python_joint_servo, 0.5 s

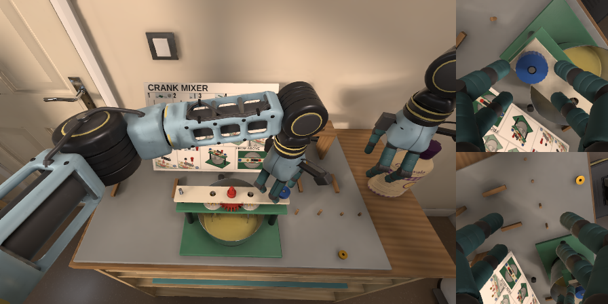R joints 94 77 -85 115 94 -98 -122, 418 -335 1121, 0 0 -100, -94 34 0, 53, tips 18 -35 131, 19 34 131, -19 34 131, -19 -34 131. L joints 82 -4 -84 82 82 -95 39, 392 -117 1064, -2 -2 -100, -70 72 0, 41, tips 18 29 131, 19 -29 131, -19 -28 131, -19 28 131. Torso joints 805. Base. Head 0 50. Camera 131 -3 1500, 64 0 -77, 0 -100 0
right.servo_j([1.639, 1.337, -1.487, 1.999, 1.643, -1.702, -2.132])
right.gripper.move(0.053)
right.move_thumb(0.018, -0.035, 0.131)
right.move_index(0.019, 0.034, 0.131)
right.move_middle(-0.019, 0.034, 0.131)
right.move_ring(-0.019, -0.034, 0.131)
left.servo_j([1.438, -0.072, -1.462, 1.429, 1.437, -1.652, 0.685])
left.gripper.move(0.041)
left.move_thumb(0.018, 0.029, 0.131)
left.move_index(0.019, -0.029, 0.131)
left.move_middle(-0.019, -0.028, 0.131)
left.move_ring(-0.019, 0.028, 0.131)
torso.move(0.805)
base.move(0.000, 0.000, 0.000)
head.move(0.002, 0.873)

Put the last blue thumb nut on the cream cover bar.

right.servo_j([1.639, 1.337, -1.487, 1.999, 1.644, -1.703, -2.131])
right.move_index(0.019, 0.035, 0.131)
right.move_middle(-0.019, 0.035, 0.131)
right.move_ring(-0.019, -0.035, 0.131)
left.servo_j([1.468, 0.218, -1.363, 1.718, 1.510, -1.749, 0.669])
left.move_index(0.019, -0.028, 0.131)
left.move_ring(-0.019, 0.029, 0.131)
